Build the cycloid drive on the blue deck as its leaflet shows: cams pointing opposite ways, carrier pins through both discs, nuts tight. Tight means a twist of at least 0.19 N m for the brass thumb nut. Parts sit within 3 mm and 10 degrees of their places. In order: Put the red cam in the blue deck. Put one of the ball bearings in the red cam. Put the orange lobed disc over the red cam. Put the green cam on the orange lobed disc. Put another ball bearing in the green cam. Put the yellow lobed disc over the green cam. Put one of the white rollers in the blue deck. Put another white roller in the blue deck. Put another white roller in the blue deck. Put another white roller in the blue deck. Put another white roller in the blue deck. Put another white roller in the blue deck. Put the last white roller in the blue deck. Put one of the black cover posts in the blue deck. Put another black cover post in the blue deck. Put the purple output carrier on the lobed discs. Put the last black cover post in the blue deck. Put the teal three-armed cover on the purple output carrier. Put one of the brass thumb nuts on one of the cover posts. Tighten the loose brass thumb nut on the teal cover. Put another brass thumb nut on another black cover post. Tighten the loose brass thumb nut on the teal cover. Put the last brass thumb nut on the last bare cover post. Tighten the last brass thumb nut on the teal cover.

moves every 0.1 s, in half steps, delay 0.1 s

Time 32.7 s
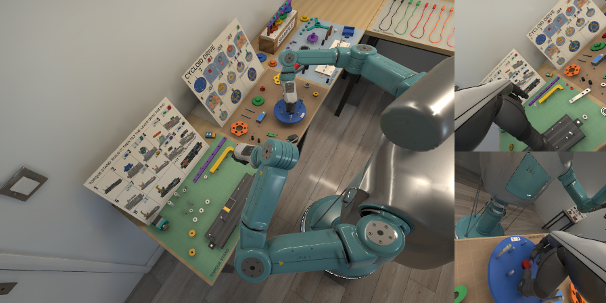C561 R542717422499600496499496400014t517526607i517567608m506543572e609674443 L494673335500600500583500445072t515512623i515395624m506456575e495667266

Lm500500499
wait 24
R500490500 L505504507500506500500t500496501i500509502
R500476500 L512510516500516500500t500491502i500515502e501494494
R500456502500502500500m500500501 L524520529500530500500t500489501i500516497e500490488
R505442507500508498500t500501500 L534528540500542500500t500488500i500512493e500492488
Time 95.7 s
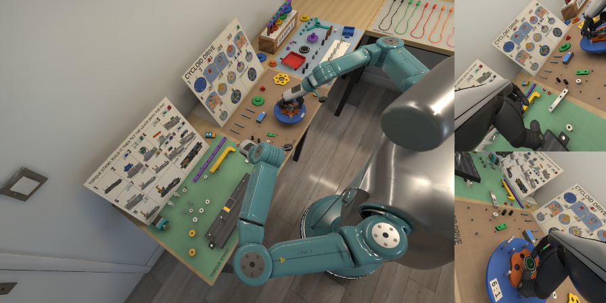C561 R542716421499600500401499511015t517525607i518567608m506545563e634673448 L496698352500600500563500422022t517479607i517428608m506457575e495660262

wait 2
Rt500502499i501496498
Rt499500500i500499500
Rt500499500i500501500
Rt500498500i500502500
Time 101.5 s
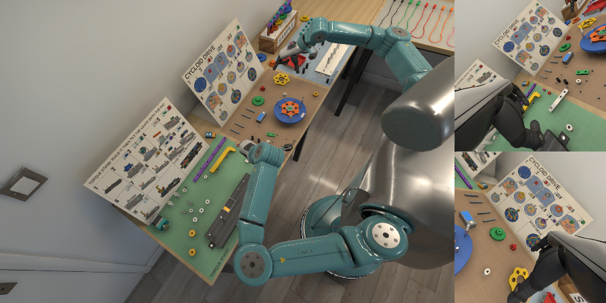C561 R542699470500600499407500536065t515492624i516601625m506544574e633664449 L496698352500600500563500422022t517479607i517428608m506457575e495660262

R498540569502510500500
R500558540
R498564516
R501554504
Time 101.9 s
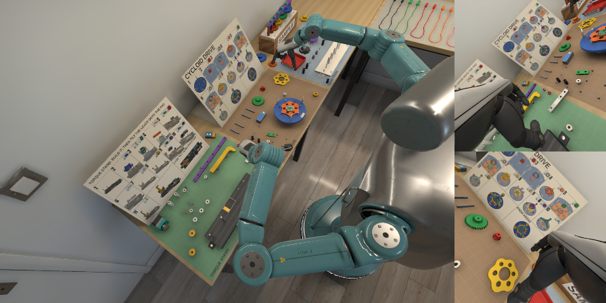C561 R542708483501600500409501541065t515492624i516601625m506544574e631668449 L496698352500600500563500422022t517479607i517428608m506457575e495660262

R500536500500502500500
R500518498
hold
hold
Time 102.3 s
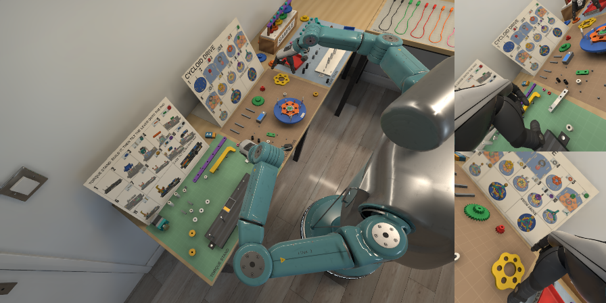C561 R542715483501600500409501542065t515492624i516601625m506544574e631670448 L496698352500600500563500422022t517479607i517428608m506457575e495660262

hold
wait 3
R499508496
R497518490500500502500
R494530485
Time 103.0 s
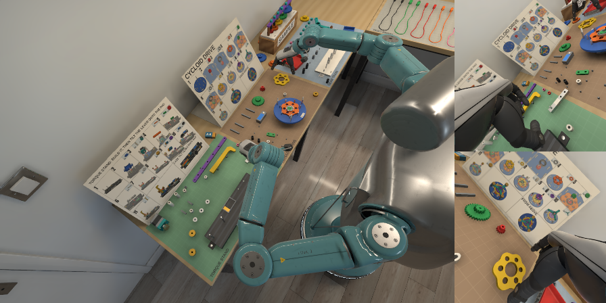C561 R541716482500600500409500542065t515492624i516601625m506544574e631671448 L496698352500600500563500422022t517479607i517428608m506457575e495660262

R494536485e502508500
R496536488
R497530494
R499524496
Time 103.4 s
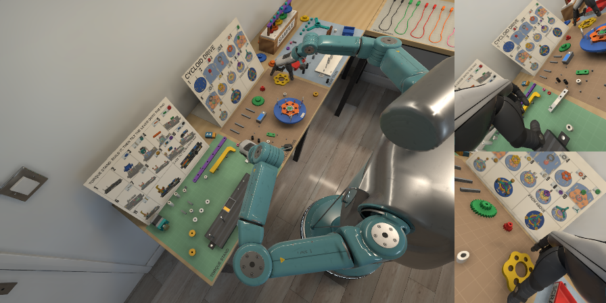C561 R540723479500600500409500542065t515492624i516601625m506544574e631673448 L496698352500600500563500422022t517479607i517428608m506457575e495660262

R500520498
R500512500
hold
hold
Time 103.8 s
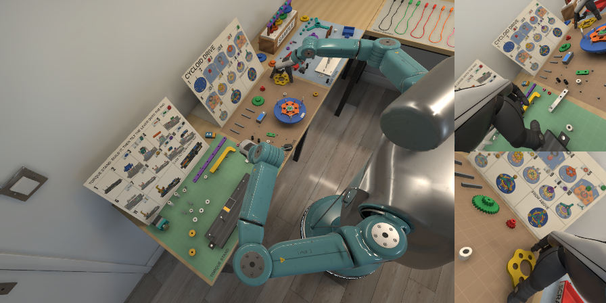C561 R540726479500600500409500542065t515492624i516601625m506544574e631674448 L496698352500600500563500422022t517479607i517428608m506457575e495660262

Rt500502500i499499500
Rt500504500i499496500
Rt500505500i500496500
Rt500505500i500496500
Rt500505500i500496500
Rt500505500i500495500
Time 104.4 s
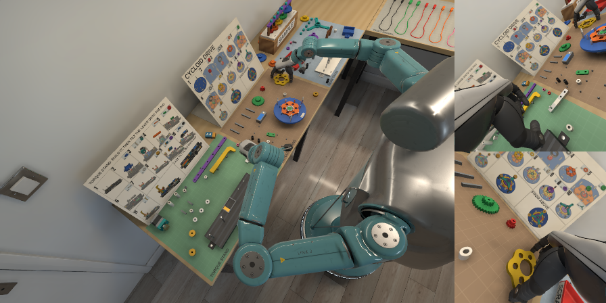C561 R540726479500600500409500542057t515498624i515596625m506544574e631674448 L496698352500600500563500422022t517479607i517428608m506457575e495660262

Rt500505500i500495500
Rt500502500i500499500
Rt500506501i500495501m500500499
Rt500510501i500491501m500500497
Rt501512501i501489501
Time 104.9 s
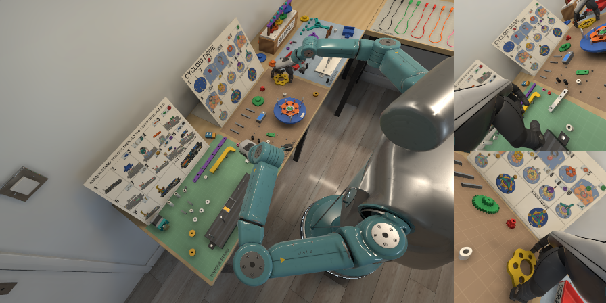C561 R540726479500600500409500542054t515500624i515594625m506544574e631674448 L496698352500600500563500422022t517479607i517428608m506457575e495660262

Rm500500497
Rt501512501i501489501m500500497
Rm500500497
Rm500500497
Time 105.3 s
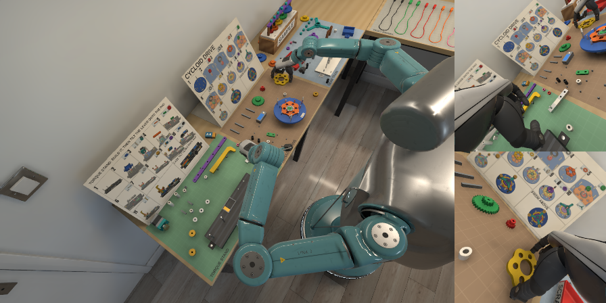C561 R540726479500600500409500542053t515500625i515593625m506544569e631674448 L496698352500600500563500422022t517479607i517428608m506457575e495660262

hold
R500494500m500500497
R500482500
R498462500i500488501m500500497
R498440500
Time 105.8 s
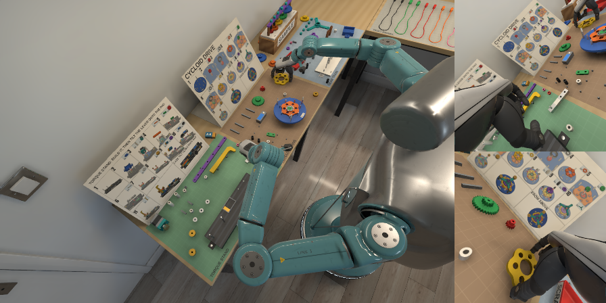C561 R540723479500600500409500542053t515501625i515593625m506544566e632673448 L496698352500600500563500422022t517479607i517428608m506457575e495660262

R500428498
R501424496m500501498
R501426482500498500500
R501430462500494500500
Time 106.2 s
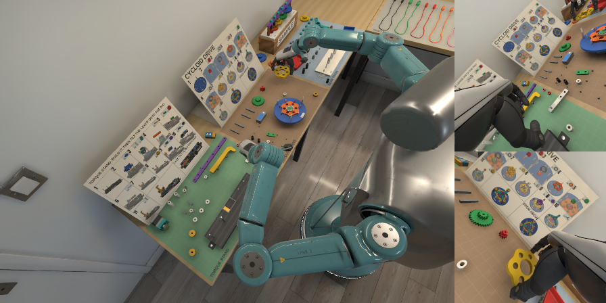C561 R540709478499600500409500541053t515501625i515593626m506544563e632668449 L496698352500600500563500422022t517479607i517428608m506457575e495660262

R501444435500490500500e512478502
R504466413500486500500e518484501
R505484396500484498500e516492502
R504496390500482498500e510498501
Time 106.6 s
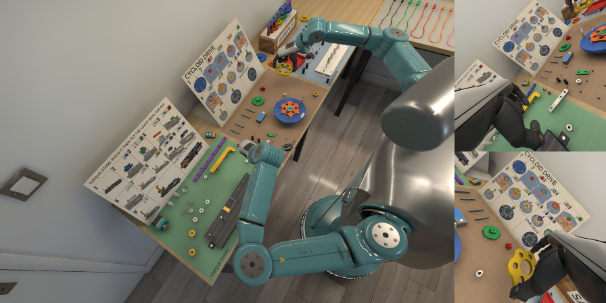C561 R541699463499600501406499534053t515501625i515593626m506545562e635664449 L496698352500600500563500422022t517479607i517428608m506457575e495660262

R502500389500482500500
R504500386498482500500
R504502388498482500500
R503506393498484498500
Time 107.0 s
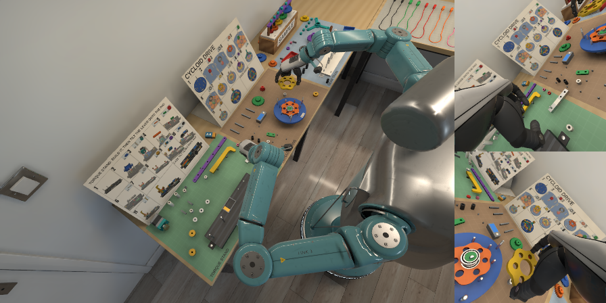C561 R542698440499600501402499522053t515501625i515593626m506545562e635665449 L496698352500600500563500422022t517479607i517428608m506457575e495660262

R502516405500486498500
R503532425500488498500
R501540453498492500500
R501538478
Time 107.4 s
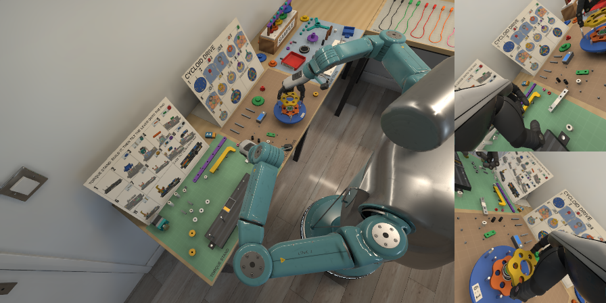C561 R542703422500600501401500512053t515501625i515593626m506545562e632668449 L496698352500600500563500422022t517479607i517428608m506457575e495660262

R501526494
R500512500
Rt499512501
hold
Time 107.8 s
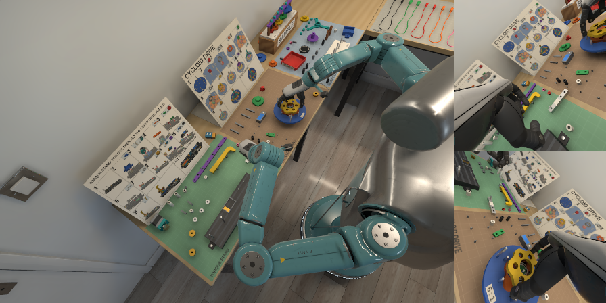C561 R542707420500600500401500512053t515501625i515593626m506545562e632670448 L496698352500600500563500422022t517479607i517428608m506457575e495660262

R500500500
hold
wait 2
R500502500
R502506502502500500500
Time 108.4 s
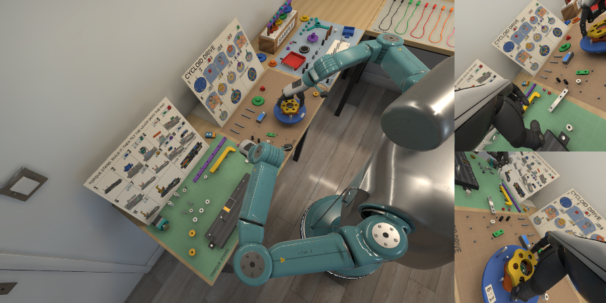C561 R542708420500600500401500512053t514501625i515593626m506545562e632670448 L496698352500600500563500422022t517479607i517428608m506457575e495660262

R502510502
R502512500t501511500
R500510500
R500506500500502500500
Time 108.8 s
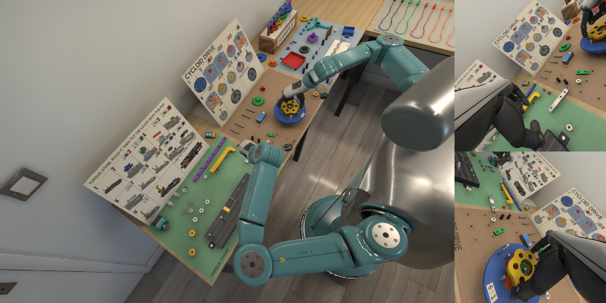C561 R542710420500600501401500512053t514501624i515593626m506545562e632671448 L496698352500600500563500422022t517479607i517428608m506457575e495660262

Re500494502
R500502498
R500504500
hold
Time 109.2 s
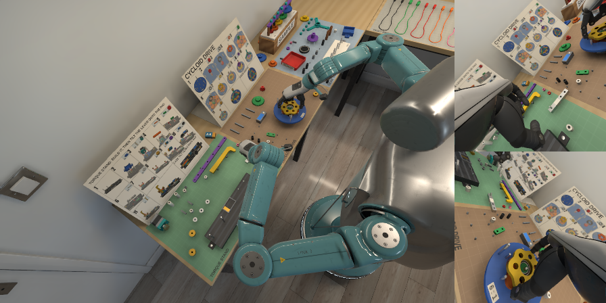C561 R542710420500600501401500513053t514500624i515593626m506545562e632670448 L496698352500600500563500422022t517479607i517428608m506457575e495660262

R500504500
R500508500
R500510500
hold
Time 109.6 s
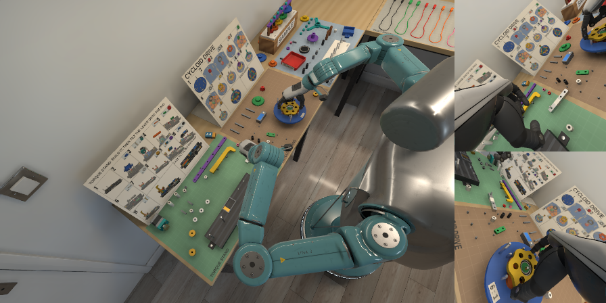C561 R542712420500600501401500513053t515501624i515593626m506545562e632671448 L496698352500600500563500422022t517479607i517428608m506457575e495660262

hold
hold
Rt501506501i500494501
Rt500501500i500499500
Rt500499500i500501500
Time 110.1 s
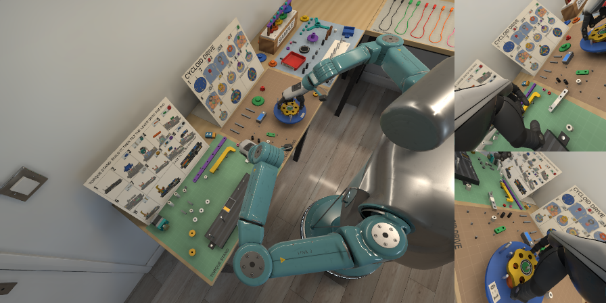C561 R542712420500600501401500513054t515500624i515593626m506545562e633671448 L496698352500600500563500422022t517479607i517428608m506457575e495660262

Rt500498500i500502500
Rt500498500i500502500
Rt500497500i500502500
Rt500496500i500503500m500499504
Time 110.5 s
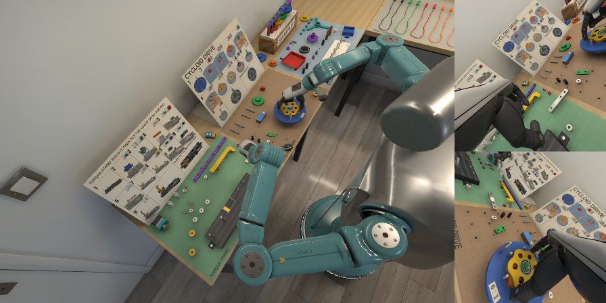C561 R542712420500600501401500513058t515498624i515596625m506545562e633671448 L496698352500600500563500422022t517479607i517428608m506457575e495660262

Rm500499506
Rm500500506
Rm500500506
Rm500500506
